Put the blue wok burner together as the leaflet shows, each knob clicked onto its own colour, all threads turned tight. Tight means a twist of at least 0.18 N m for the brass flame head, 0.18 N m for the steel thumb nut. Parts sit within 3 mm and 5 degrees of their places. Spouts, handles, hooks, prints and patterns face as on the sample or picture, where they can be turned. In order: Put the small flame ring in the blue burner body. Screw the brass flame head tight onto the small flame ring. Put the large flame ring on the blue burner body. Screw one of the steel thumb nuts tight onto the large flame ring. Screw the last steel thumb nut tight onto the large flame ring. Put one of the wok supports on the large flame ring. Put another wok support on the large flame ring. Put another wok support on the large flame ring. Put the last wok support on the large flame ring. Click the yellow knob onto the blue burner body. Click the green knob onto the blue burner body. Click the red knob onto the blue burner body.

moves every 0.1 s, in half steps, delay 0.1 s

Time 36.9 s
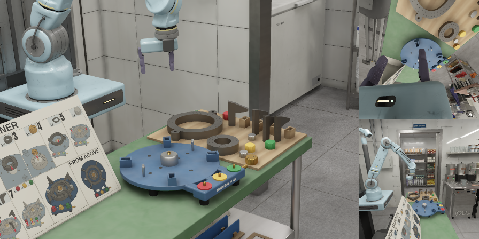C521 R486624669504600505600495508072e430517689

hold
R501502492498510501500
R502504477497524503500
R505506459493544504500
R506510439488566505500
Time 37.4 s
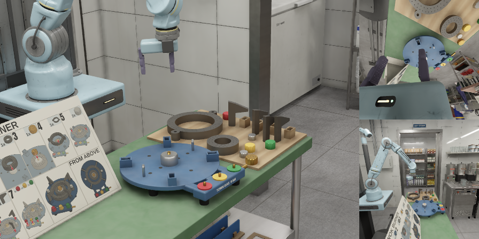C521 R486625665503600503600497495072e431517689

R508512430485580505500
R508512423483586501500
R508512423482586497500
R506512421482588494500
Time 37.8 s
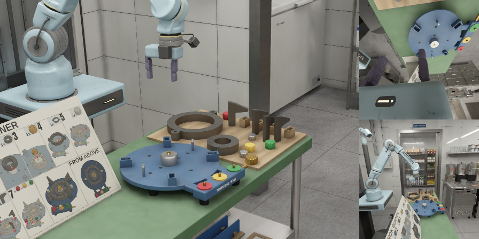C521 R488627650499600491580495440072e439521690

R509512421481586493500
R508512420479588491500
R509510427480580488500
R507510434480572486500
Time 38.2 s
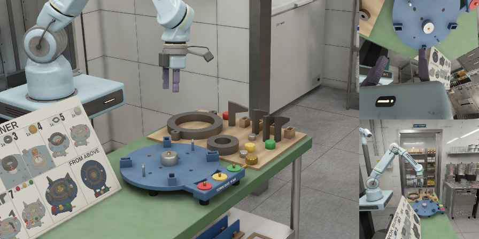C521 R489630633495598479527481406072e450528692

R504508446482558489500
R504506462488542492500
R502502477492524494500
hold
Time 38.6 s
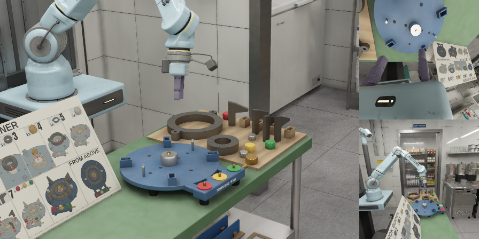C521 R491632623492595471488470405072e459536694

hold
hold
B500501500
B500510500
B500525500
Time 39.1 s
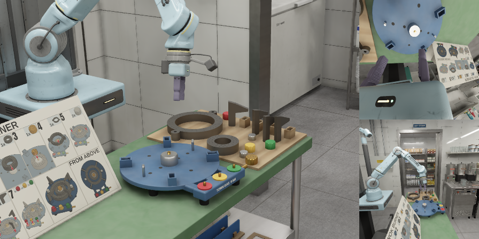C521 R491632622493595470486469406072e459536694

B500540500
B500549500
B500551500
B499545500
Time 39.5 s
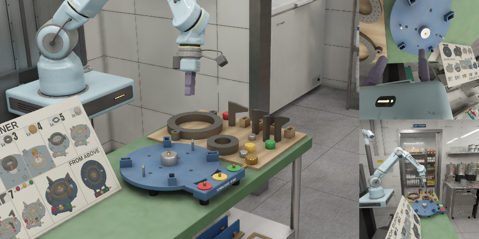C521 R500632634493595470486469406072e469536706

B499534500
R499500498 B500518500
hold
hold
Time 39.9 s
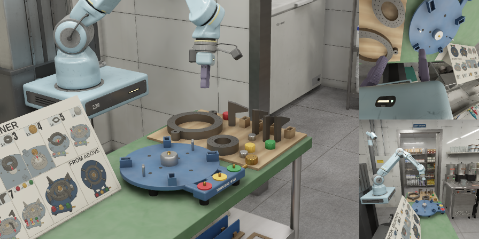C521 R510632646492595470486469406072e478536718

hold
hold
hold
R501502502
R513512510504498499500
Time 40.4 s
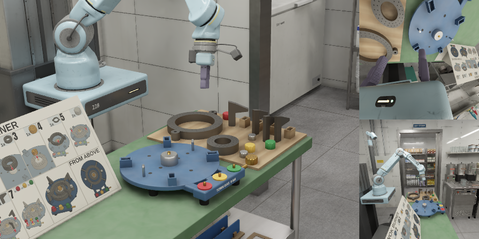C521 R509632646493595470486469406072e478536717

R525526520509498498500
R540548532514496498500
R549568539520494496500
R547588536523494496500
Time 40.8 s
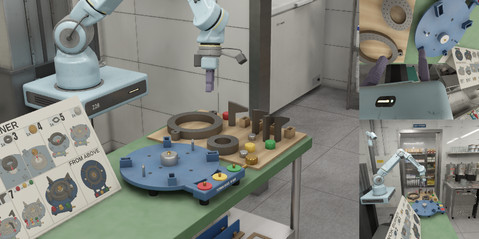C521 R514637650494597476488475404072e480539716

R535598528525494495460
R523596520522492495500
R512586511519494494500
R505566506515496495500
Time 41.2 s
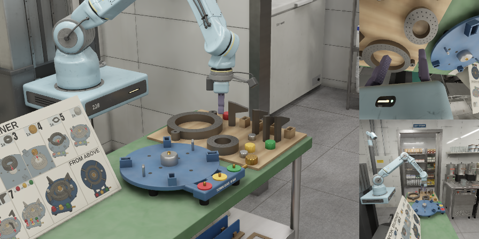C521 R522657656498600492492492401058e487550706

R503546503510496497500
R500520503
R498508501
R500500500502500499500
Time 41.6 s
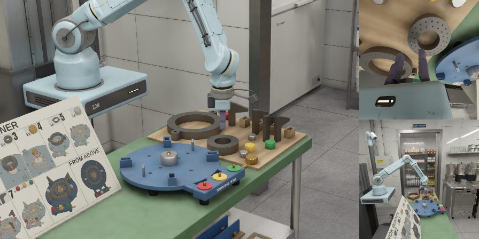C521 R523668657500600500495500400032e489555699

hold
hold
R500516500
R500532500
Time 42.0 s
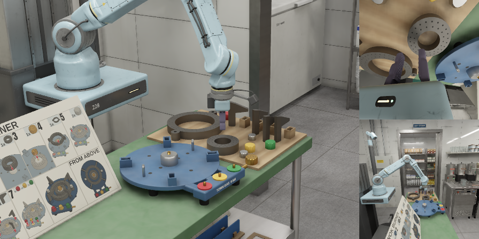C521 R523668657501600500495500400032e488555698

R499538498
R500532500
R500520500500502500500
R500512500500502500468
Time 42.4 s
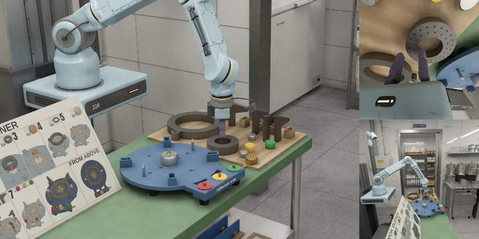C521 R523675657501600500495501400032e491560697

R498506501500500500500
R500502503
hold
hold
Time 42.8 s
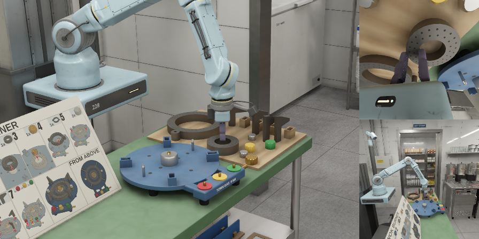C521 R523676657501600500494500400023e491561696

hold
hold
R500484500
R500464500
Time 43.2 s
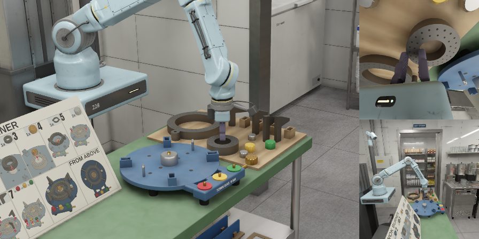C521 R523676658501600500494500400023e491561696

R496438495
R488420489
R468420472e459444495
R447434453e454452476
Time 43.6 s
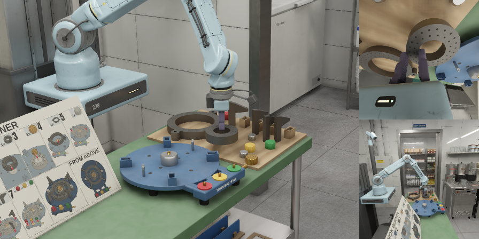C521 R522665657501600501494501400023e487553699

R435456440e456464464
R429470435
R424482433
R423488431
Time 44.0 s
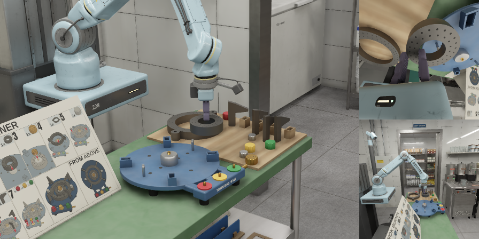C521 R509655645501600501494501400023e478545692

R424494433
R427500433
R434508441
R446516452
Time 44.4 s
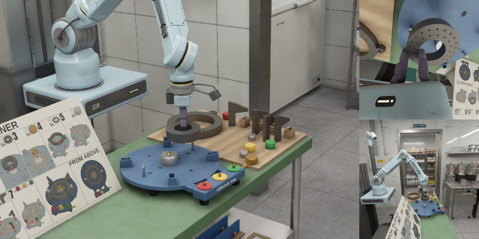C521 R493654630501600501494501400023e470544681

R466522469
R484522485
R497512497
R500502500
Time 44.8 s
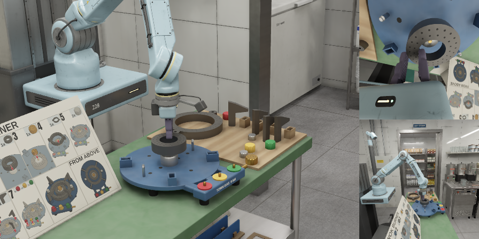C521 R484659623501600501494501400023e467547674

hold
hold
R500510500
R497520500
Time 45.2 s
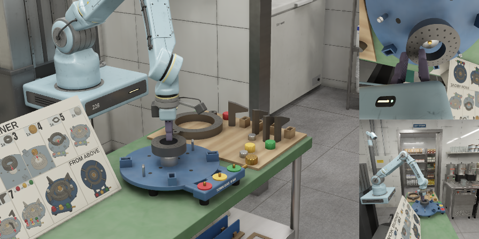C521 R484660623501600501494501400023e467547673

R499520498
R500512500
R501518502
R500524500
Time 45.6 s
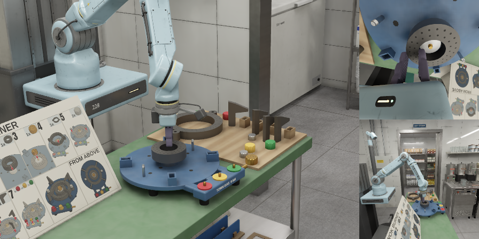C521 R484664623501600501494501400023e468550671

R500516500
hold
hold
hold
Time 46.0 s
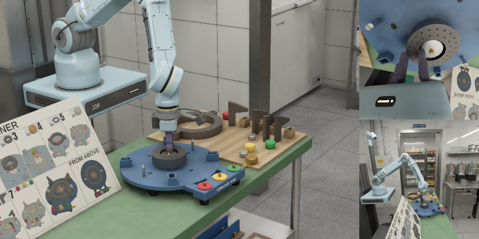C521 R484668623501600501494501400023e469552670

R500500500500500500510
R500500500500500500505
hold
hold
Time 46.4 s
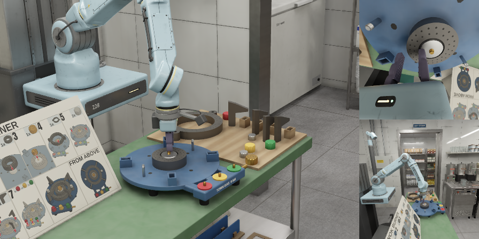C521 R484668623501600501494501400029e469552670

R500498500500498500500
R504486499500490500500
R516472500500478500500
R544470505499450498500
